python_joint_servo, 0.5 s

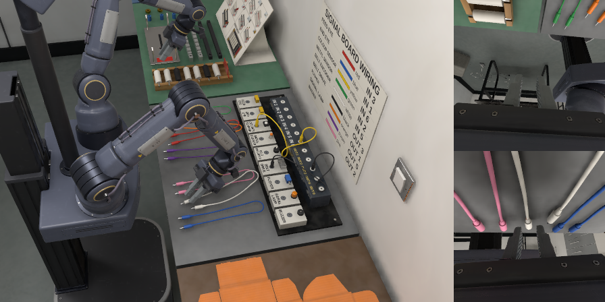R joints -23 63 -18 93 -5 76 2, 336 -133 28, -68 -20 -70, 29 -96 -1, 22. L joints 13 22 -10 92 -25 94 -12, 320 403 217, -56 0 -83, 1 -100 0, 22. Torso joints 521. Base. Camera 213 -1123 1328, 16 66 -73, 98 -21 3
right.servo_j([-0.396, 1.102, -0.307, 1.619, -0.080, 1.318, 0.029])
right.gripper.move(0.022)
left.servo_j([0.227, 0.376, -0.177, 1.603, -0.437, 1.634, -0.215])
left.gripper.move(0.022)
torso.move(0.521)
base.move(0.000, 0.000, 0.000)

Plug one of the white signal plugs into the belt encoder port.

right.servo_j([-0.387, 1.127, -0.304, 1.621, -0.080, 1.290, 0.031])
right.gripper.move(0.000)
